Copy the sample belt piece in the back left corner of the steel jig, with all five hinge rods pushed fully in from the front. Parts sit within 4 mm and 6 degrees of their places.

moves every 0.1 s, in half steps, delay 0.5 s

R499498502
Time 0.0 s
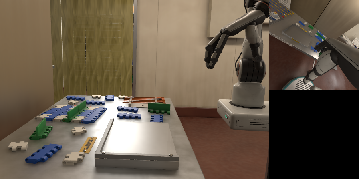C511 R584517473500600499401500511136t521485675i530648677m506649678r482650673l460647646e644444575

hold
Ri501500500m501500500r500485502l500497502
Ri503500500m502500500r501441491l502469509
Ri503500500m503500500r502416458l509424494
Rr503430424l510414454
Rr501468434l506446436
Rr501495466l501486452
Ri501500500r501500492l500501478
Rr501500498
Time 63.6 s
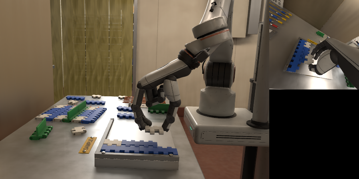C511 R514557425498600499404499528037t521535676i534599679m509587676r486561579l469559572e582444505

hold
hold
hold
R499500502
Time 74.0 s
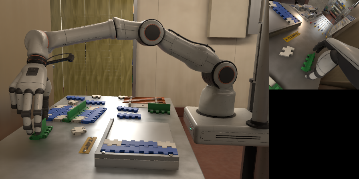C511 R418567453500600500509500400114t521499677i534634678m509634678r486558593l470556585e511491506

R501502503t500502500i500499500m500497501
Rt500508500i500493500m500491501
Rt500511500i500489500m500488500
Rt500511500i500490500m500488500
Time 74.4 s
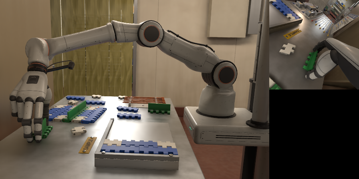C511 R418572453499600499509500400114t521499677i534634678m509634678r486558593l470556585e510492506

R503502503t500503500i500501500m500499500
Rt500508500i500499500m500499500r500500497l501500497
Rt501514500i499495500m500496500r500500496
Rt501515500i499493500m500494500r500500496l501501496
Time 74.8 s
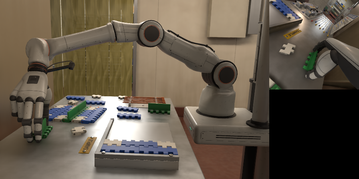C511 R418572453499600499509499400110t521501677i534632678m509633678r486558593l470556585e510492506

R504498499t501515500i499491500m500491500r500500496l501501496
R513480498503508499500t500515500r500500496
R527460495501516498500i500491500r500501496l500501497
R542450490500524500500t500516500r500501496l500501497
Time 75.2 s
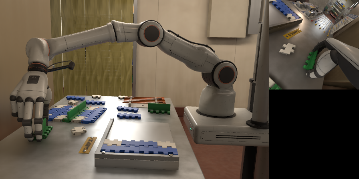C511 R418572453499600499509499400097t521507677i534626678m509625678r486558593l470556584e510492506

R553456487501532503500
R563464485499538502500r499501496l500501497
R572468483500542500500
R574472482500544500500i499492500r499501497l500501497
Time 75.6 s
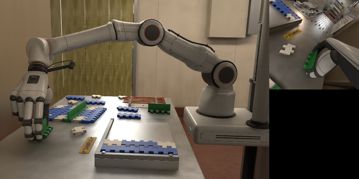C511 R419572453500600500507500400095t521509677i533625678m509625678r486557587l470557579e511490506

R580476480500548500500
R580480480500546500500t501516500r500502498l500501498
R573484482502544501500
R567488484502542501500
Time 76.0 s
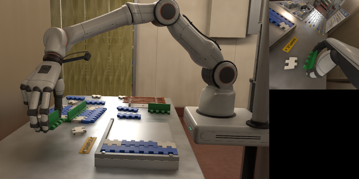C511 R429563450499600500483500402094t521509677i534625678m509624678r486558583l470558576e527469507

R561490484502536501500
R554492486502530501500
R547494487502528501500
R544494490500526500500
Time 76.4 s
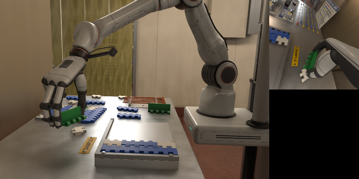C511 R446558445500600499449499414094t521509677i533624678m509624678r486559580l469559573e548453508

R539494491501522498500
R538496490503522499500
R538498490503522499500
R539498491500524500500
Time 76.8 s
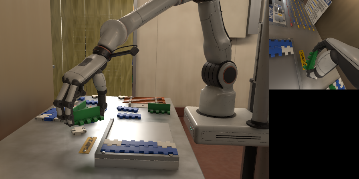C511 R459556441499600500426499433094t521509677i533624678m509624678r486561579l469560572e564447509

R541498492500526500500
R545498488500528500500
R552502485503534499500
R559504483503538499500
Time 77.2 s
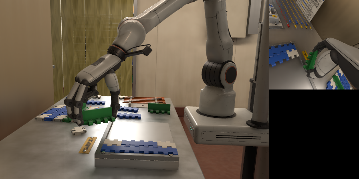C511 R468556439500600500414500448094t521509677i533624678m509624678r486561579l469560572e571445511

R566510483501542498500
R565516485500540500500
R546524489502530501500
R530526494503520499500
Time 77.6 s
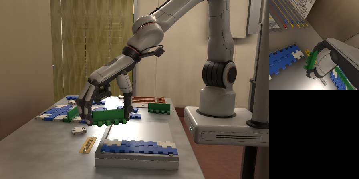C511 R477556436499600499406499466094t521509677i533624678m509624678r486561579l469560572e577444512

R513516498501508496500
hold
hold
hold
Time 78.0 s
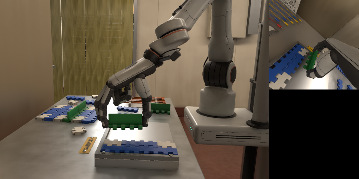C511 R491558432499600499400498496094t521509677i533624678m509624678r486561579l469560572e580444511

R501510503501500498500
R501520504
R501522504
R501516503
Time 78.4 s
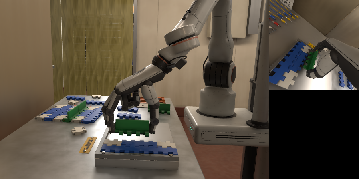C511 R495562431499600500400499505094t521509677i533624678m509624678r486561579l469560572e579444508

R501508503
hold
hold
Rt501508500i500496500m500496499
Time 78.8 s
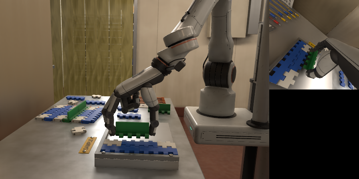C511 R495564432500600501400500505094t521509677i533624678m509624678r486561579l469560572e578444507

Rt500499500i500499500m500499500
Ri500501500m500501500
Rt500499500i500502500m500502500
Rt500499500i500503500m500503500
Rt500498500i500503500m500503500
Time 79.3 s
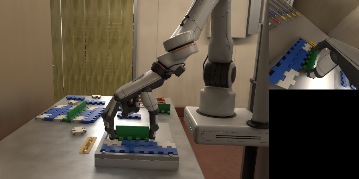C511 R495567432500600500400500505094t521509677i533624678m509624678r486561579l469560572e577445506

Rt500498500m500503500
Rr500499502l500499502
R502496501501500504500r500495505l501496504
R506490502499500515500r500498509l500498506
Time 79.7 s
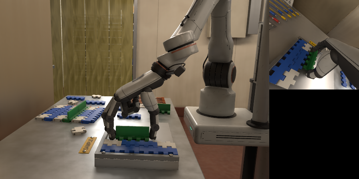C511 R495567432500600500400500505099t521506677i534626678m509626678r486561579l469560572e577445506

R504486499500500519500r500499505l502497505
R501488498501500520500r500500503l501499507
R489492496502498513500r500500503l501499506
R472498501r500500503l500501504
R465500502499500502500r500500503l500500502
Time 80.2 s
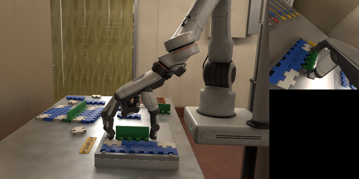C511 R495566432497600500400497505103t521504677i534629678m509629678r486557583l469557575e577445506

R475500504r500500503
R489498502r500500503
Rl501500500
R503498503
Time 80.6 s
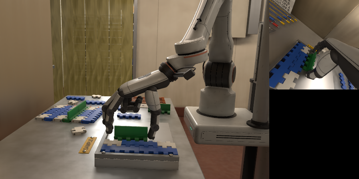C511 R494564431486599501401486504104t521504677i534629678m509629678r486557588l470555582e579444506

R509498505
R513498524
R512498555
R522498561499500497500
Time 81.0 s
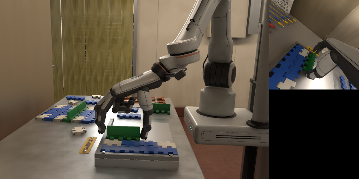C511 R488564431485599501401485504104t521504677i534629678m509629678r486557593l469555584e577445505

R545496540500500494500
R559496519502500490500
R564500512502500488500
R554506511501502485500
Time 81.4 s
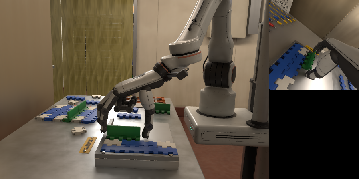C511 R490564435485599501401485504104t521504677i534629678m509629678r486557593l470555584e578444506

R533512503499500478500
R513512492499500478500
R499504480501500485500
R494498476501500492500
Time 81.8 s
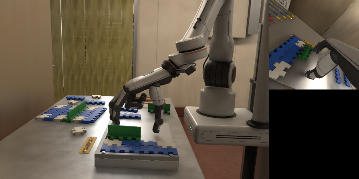C511 R500564443489599500401489504104t521504677i534629678m509629678r486557593l470555584e585443516

R493498478499500496500
R494498481499500497500
R496498488
R499496497498500499500
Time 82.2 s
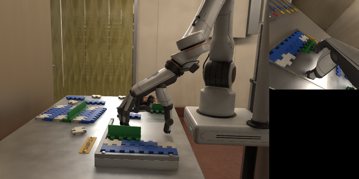C511 R507566442502600500400502504104t521504677i534629678m509629678r486557593l470555584e586443518

R501498509i502501500
R500498513
hold
hold
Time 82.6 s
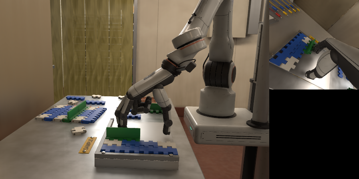C511 R505566437505600501400505505104t521504677i533629678m509629678r486557593l470555584e583443513

hold
R495480515t500495500i499505500m500505500
R485462531
R468450552500502500500
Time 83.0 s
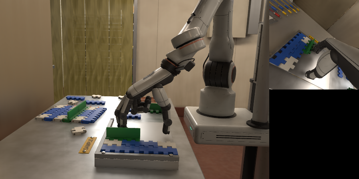C511 R505565438505600500400505505104t521504677i534629678m509629678r486557593l470555584e583443514

R455450573499506502500i500501500
R445454587499506502500
R444458590501506503500
R444462590503506503500
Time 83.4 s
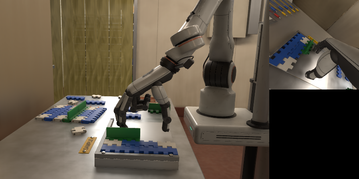C511 R504563440505600500400505504110t521501677i534632678m509632678r486557593l470555584e584443515

R449468583503506503500
R460476564
R474484544503502503500
R487492523
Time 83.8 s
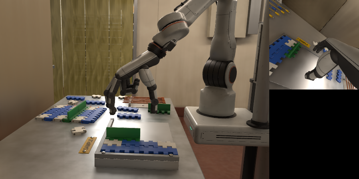C511 R494552457505600499400505507114t521499677i533634678m509634678r486557593l470555584e591443524

hold
hold
hold
hold
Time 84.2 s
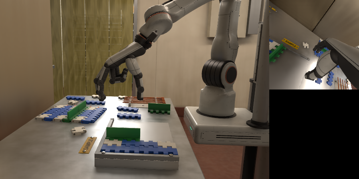C511 R484546472504600499401504511114t521499677i533634678m509634678r486557593l470555584e595443526

B494497500
B484491500
B473485500
B464479500
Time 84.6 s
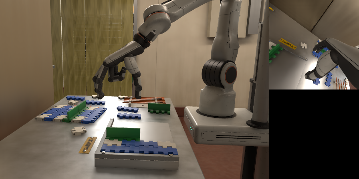C511 R482546474503600500401503511114t521499677i533634678m509634678r486557593l470555584e596443527

B456475500
B450472500
B447470500
B446469500
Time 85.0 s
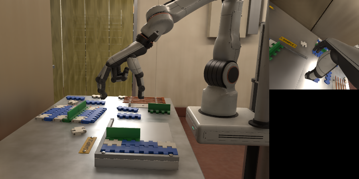C511 R487546476503600501401503511114t521499677i533634678m509634678r486557593l470555584e599443528

B448470500
B451473500
B457476500
B465480500
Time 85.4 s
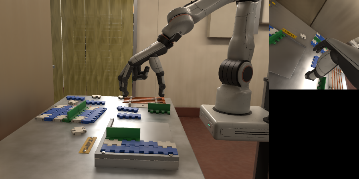C511 R508546487503600500401503511114t521499677i533634678m509634678r486557593l470555584e618443538

B475486500
B486492500
hold
hold
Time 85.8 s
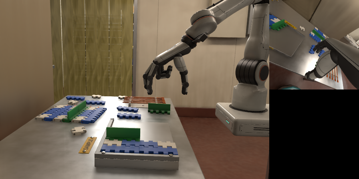C511 R531546499502600500401502511114t521499677i533634678m509634678r486557593l470555584e642443550

hold
hold
hold
R489492517
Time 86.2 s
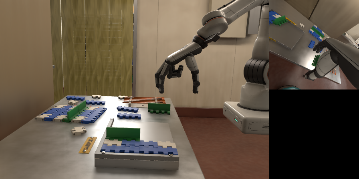C511 R541545504502600500401502511114t521499677i533634678m509634678r486557593l470555584e654443556

R476488536499502502500
R462508559499504502500
R451538576499506502500
R450558580499506502500
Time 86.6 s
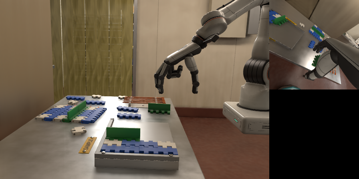C511 R541546503502600500401502511114t521499677i533634678m509634678r486557593l470555584e654443556

R456562569501504504500
R472554547501504504500
R486542527
R495522513
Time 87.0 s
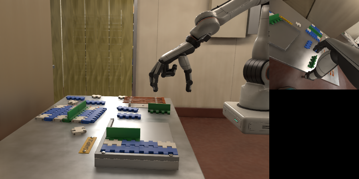C511 R534547513502600500401502513114t521499677i533634678m509634678r486557593l470555584e654443555

hold
hold
hold
R501514504502500501500
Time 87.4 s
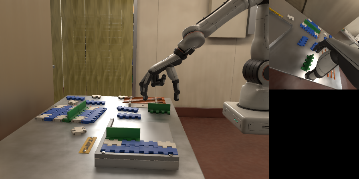C511 R525559525502600499401502516114t521499677i533634678m509634678r486557593l470555584e645443550

R500530506
R501538504501500503500
R501538503
R502534501
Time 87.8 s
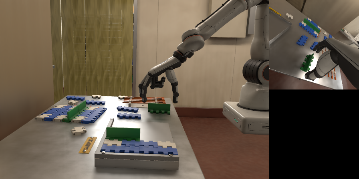C511 R525561526500600500401500516114t521499677i533634678m509634678r486557593l470555584e643443550

R502528501500500500500
R502516501
hold
hold
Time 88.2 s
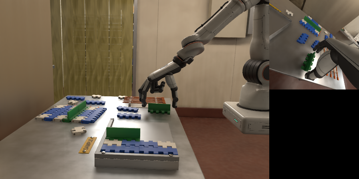C511 R525568527500600501401499516114t521499677i533634678m509634678r486557593l470555584e639443549

hold
Rt500506500i500495500m500494500
Rt500511500i500489500m500488500
R501500503t500512500i500488500m500487500
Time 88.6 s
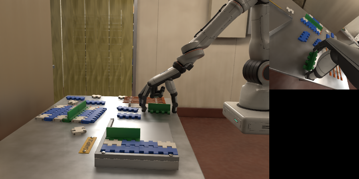C511 R525573527499600501401499516114t521499677i533634678m509634677r486557593l470555584e635443548

Rt500503500i500499500m500499500
Rt500508500i500498500m500498500r500500498l500500498
Rt500514500i500495500m500496500r500500496l501500496
R499490496t500515500i500493500m500493500r500500496
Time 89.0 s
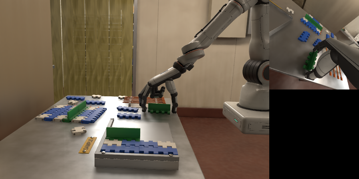C511 R525573527499600501401499516109t521501677i533631678m509632677r486557593l470555584e636443548

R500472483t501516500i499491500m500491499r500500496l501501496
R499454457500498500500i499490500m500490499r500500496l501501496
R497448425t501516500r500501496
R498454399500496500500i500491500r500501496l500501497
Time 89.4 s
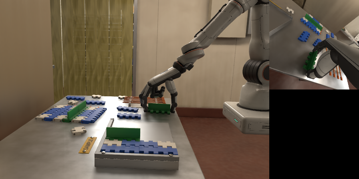C511 R525573527499600501401499516097t521507676i534625678m509625677r486557592l470555583e636443548

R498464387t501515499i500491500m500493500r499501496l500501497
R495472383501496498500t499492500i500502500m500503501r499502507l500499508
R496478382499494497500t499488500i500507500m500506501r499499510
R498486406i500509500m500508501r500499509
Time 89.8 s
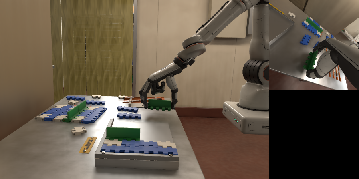C511 R524566520499600501401499515094t521508677i533624678m509623677r486557586l470556578e638443548

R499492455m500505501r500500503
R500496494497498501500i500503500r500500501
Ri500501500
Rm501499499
